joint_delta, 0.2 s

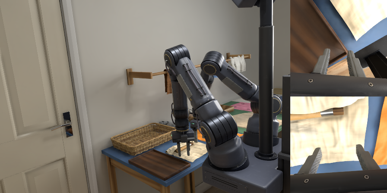R joints -57 64 -61 114 53 42 -32, 408 -119 67, 0 0 -100, 2 -100 0, 68. L joints -27 40 -9 124 -31 26 9, 348 94 67, 0 0 -100, -64 -77 0, 34. Torso joints 523. Base. Camera -471 996 631, 75 -63 -20, -65 -76 -9

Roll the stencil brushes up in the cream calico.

R502485506533506476477497 L462515482494537493582500 B500500500
